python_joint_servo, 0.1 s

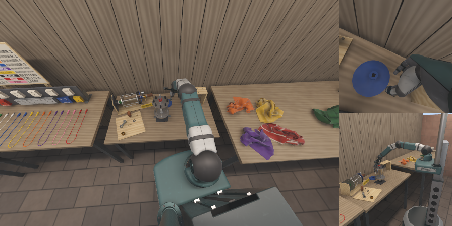R joints 8 77 53 27 23, 758 -70 83, -17 26 -95, 86 -43 -27, 26, tips 15 19 124, 15 76 126, 7 43 74. Torso joints 704. Camera 9 153 926, 56 -15 -82, -26 -96 0
arm.servo_j([0.137, 1.341, 0.930, 0.471, 0.393])
arm.gripper.move(0.026)
arm.move_thumb(0.015, 0.019, 0.124)
arm.move_index(0.015, 0.076, 0.126)
arm.move_middle(0.007, 0.043, 0.074)
torso.move(0.704)

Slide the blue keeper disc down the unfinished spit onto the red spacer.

arm.servo_j([0.112, 1.422, 0.826, 0.494, 0.392])
arm.move_middle(0.007, 0.043, 0.073)
